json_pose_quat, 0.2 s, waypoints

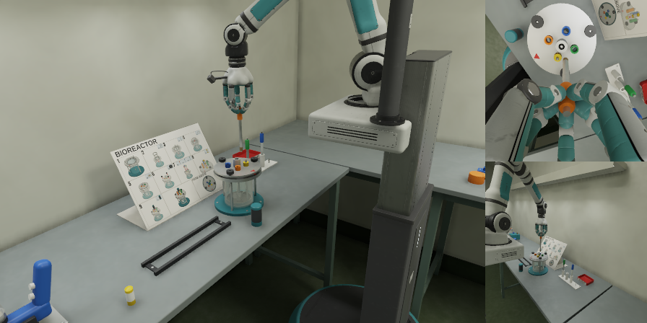R 448 191 374, 0 -1 -100, 15 -99 1, 13, tips 0 -14 146, 14 -4 146, 9 12 146, -9 12 146, -14 -5 146. Base. Camera -311 1147 673, 57 -73 -38, -79 -61 -4
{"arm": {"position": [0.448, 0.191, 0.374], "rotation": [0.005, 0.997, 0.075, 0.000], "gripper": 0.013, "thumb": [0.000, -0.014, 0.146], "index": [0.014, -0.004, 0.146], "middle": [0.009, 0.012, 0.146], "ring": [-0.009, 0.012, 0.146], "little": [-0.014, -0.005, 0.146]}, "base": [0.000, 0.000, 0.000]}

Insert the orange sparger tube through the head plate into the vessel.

{"arm": {"position": [0.431, 0.229, 0.372], "rotation": [0.002, 0.998, 0.067, -0.003], "gripper": 0.000, "thumb": [0.000, -0.002, 0.139], "index": [-0.003, 0.002, 0.135], "middle": [-0.001, -0.003, 0.136], "ring": [0.001, -0.003, 0.136], "little": [0.003, 0.002, 0.136]}}
